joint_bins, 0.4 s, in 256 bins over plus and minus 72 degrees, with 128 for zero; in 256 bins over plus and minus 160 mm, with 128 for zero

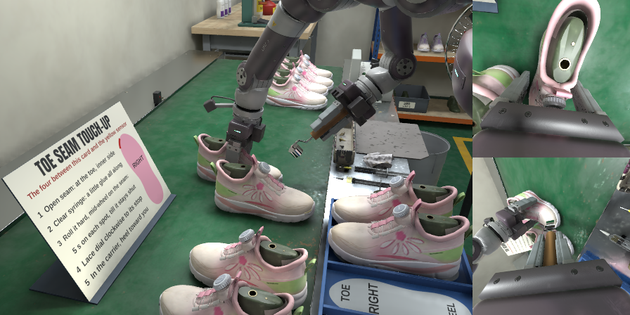R joints 0 27 78 87 -31 -59 -93, 394 -94 123, 61 44 -66, -59 -30 -75, 22. L joints -23 92 -11 62 -10 27 -144, 570 -10 39, 18 1 -98, 6 -100 0, 83. Torso joints 852. Base. Camera 197 795 512, 38 -80 -46, -91 -42 0

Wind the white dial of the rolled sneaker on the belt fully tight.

131 128 128 128 124 128 127 33 128 127 128 129 128 128 128 225 128 128 128 128
